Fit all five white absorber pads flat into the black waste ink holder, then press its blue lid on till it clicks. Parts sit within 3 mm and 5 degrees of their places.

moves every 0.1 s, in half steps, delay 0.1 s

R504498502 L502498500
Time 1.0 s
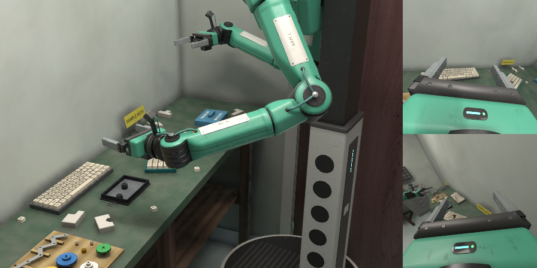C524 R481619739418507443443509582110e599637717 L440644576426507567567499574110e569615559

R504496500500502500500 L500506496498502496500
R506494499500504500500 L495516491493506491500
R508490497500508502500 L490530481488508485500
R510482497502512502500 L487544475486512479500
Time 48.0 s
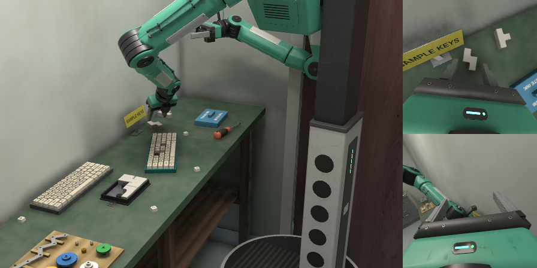C524 R483607735410502457457503590110e612637719 L451689723471582549586499552057e453593619

hold
L502498498
hold
L502500500
L500504504
L497510508
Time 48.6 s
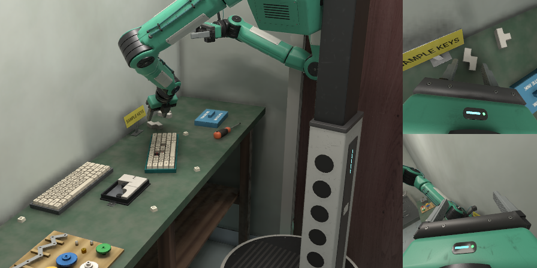C524 R483607735410502457457503590110e612637719 L451689723471582549586499552057e453593619

L494520515500500502500
L492528517
L494526517500500502500
L493520513
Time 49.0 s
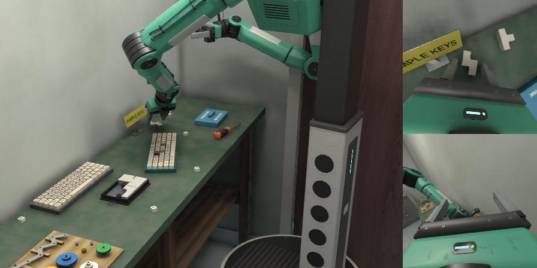C524 R483607735410502457457503590110e612637719 L449694727470582549586500552057e455595623

L495512509
L496508504
L500504502
hold
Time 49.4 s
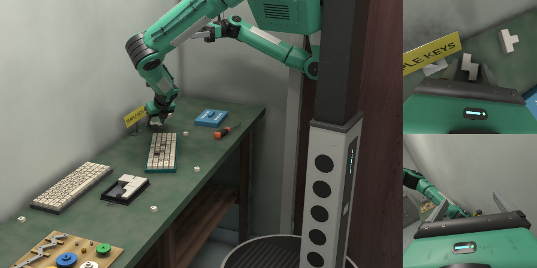C524 R483607735410502457457503590110e612637719 L448697729470582549586500552057e457597627

hold
L502498500500500500482
hold
hold
hold
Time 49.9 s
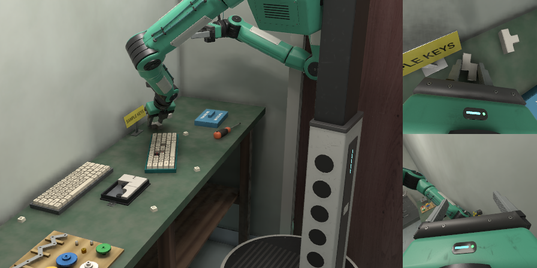C524 R483607735410502457457503590110e612637719 L448698729470582549586500552039e457597627

L504496498
L507484491
L510470483
L515454472
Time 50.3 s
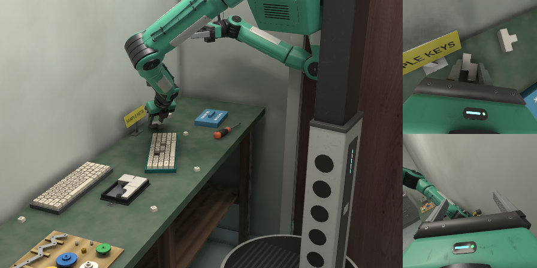C524 R483607735410502457457503590110e612637719 L449695728470582549586500552039e456597626

L519448470
L514464478
hold
hold
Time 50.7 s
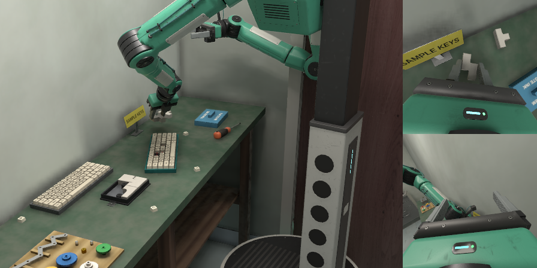C524 R483607735410502457457503590110e612637719 L452687722470581550586500552039e452593619

hold
hold
hold
L501482494500498500500
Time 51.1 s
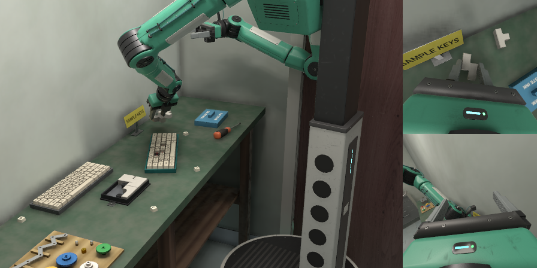C524 R483607735410502457457503590110e612637719 L452687723470582549586500552039e452593619

L500466484500496500500
L495458458500492500500
L492460432500490500500
L490468411500488500500
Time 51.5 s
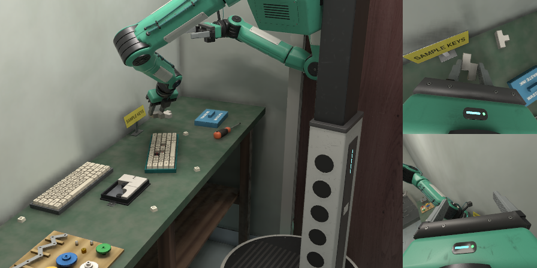C524 R483607735410502457457503590110e612637719 L451681716468582548583500555039e450590613

L489480399500488500500
L488488395500486502500
L488494395500486500500
L490498394500486500500
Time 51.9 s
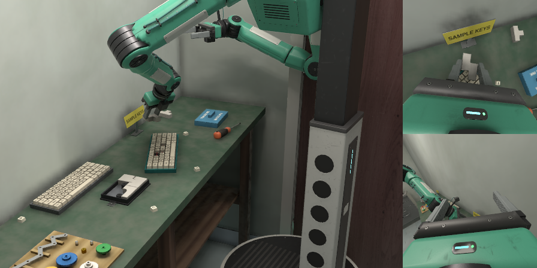C524 R483607735410502457457503590110e612637719 L448677694463581545577500563039e450585594

L490498394500486500500
L490498392500488500500
L488498393500488500500
L488498395500486500500
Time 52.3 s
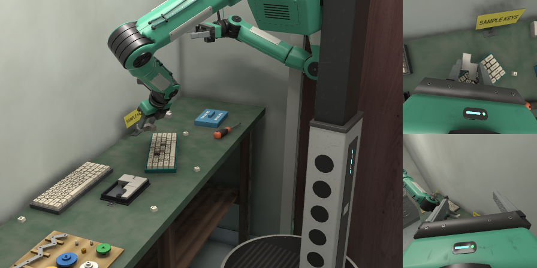C524 R483607735410502457457503590110e612637719 L445677670459582541571500571039e454580574

L490500394500486500500
L490500394500486500500
L488498395500486500500
L488498395500488502500
